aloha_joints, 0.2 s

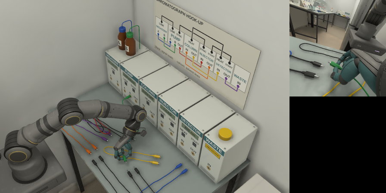R joints 24 52 12 72 151 -98 20, 416 -205 37, -12 -44 -89, -96 28 -1, 3, tips 15 28 90, 16 48 91, 5 38 54. Torso joints 536. Base. Camera 21 -898 1163, 44 59 -68, 79 -61 -1
[0.422, 0.911, 0.216, 1.257, 2.634, -1.705, 0.341, 0.03, 0.015, 0.028, 0.090, 0.016, 0.048, 0.091, 0.005, 0.038, 0.054, 0.536, 0.000, 0.000, 0.000]

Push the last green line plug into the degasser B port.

[0.364, 0.816, 0.282, 1.377, 2.588, -1.638, 0.269, 0.00, 0.016, 0.034, 0.088, 0.017, 0.043, 0.089, 0.005, 0.038, 0.053, 0.536, 0.000, 0.000, 0.000]
